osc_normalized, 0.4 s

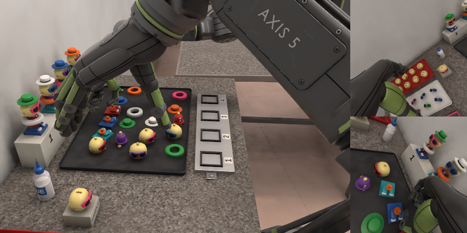R 661 -113 56, 0 0 -100, 74 67 0, 11, tips 17 28 106, 18 66 108, 6 43 74, -10 40 66, -21 39 60. L 498 308 302, 0 0 -100, -100 0 0, 96, tips 15 12 123, 21 -106 124, 4 -106 125, -13 -107 122, -28 -104 102. Base. Camera 398 653 530, 7 -84 -54, -100 -8 0

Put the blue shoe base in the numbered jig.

[-0.019, 0.005, -0.021, -0.002, -0.001, 0.064, 0.76, 0.000, 0.000, 0.000, 0.000, 0.000, 0.000, 0.000, 0.000, 0.000, 0.000, 0.000, 0.000, 0.000, 0.000, 0.000, 0.000, 0.000, 0.000, 0.000, 0.000, 0.000, -1.00, 0.000, 0.000, 0.000, 0.000, 0.000, 0.000, 0.000, 0.000, 0.000, 0.000, 0.000, 0.000, 0.000, 0.000, 0.000, 0.000, 0.000, 0.000]
